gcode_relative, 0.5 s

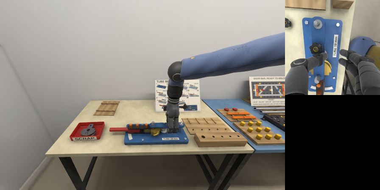R 675 -9 116, 0 -1 -100, -96 -28 0, 34, tips 0 -26 175, 15 31 178, -15 31 178. Base. Camera 144 22 585, 86 23 -44, 26 -97 0

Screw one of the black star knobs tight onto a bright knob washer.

G91 G1 X41.0 Y-9.9 Z1.0 A0.0 B0.0 C0.0 S45.4
M100 (thumb) 0.0 -7.6 1.0
